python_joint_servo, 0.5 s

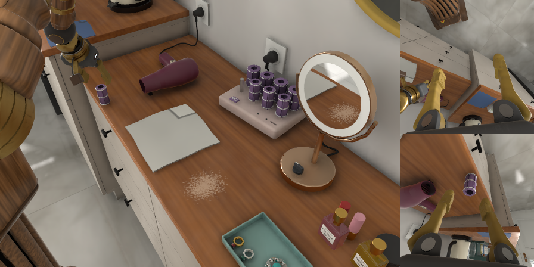R joints 118 -1 31 95 86 30 -85, 538 -62 105, 40 1 -91, -5 100 -1, 55. L joints 119 45 71 118 108 83 -112, 400 181 275, 0 0 -100, 0 100 0, 100. Torso joints 432. Camera -177 -562 622, 71 19 -68, 23 -97 -4
right.servo_j([2.053, -0.021, 0.536, 1.665, 1.506, 0.524, -1.491])
right.gripper.move(0.055)
left.servo_j([2.078, 0.780, 1.242, 2.053, 1.889, 1.443, -1.947])
left.gripper.move(0.100)
torso.move(0.432)

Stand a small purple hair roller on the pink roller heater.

right.servo_j([2.041, -0.024, 0.536, 1.658, 1.498, 0.516, -1.493])
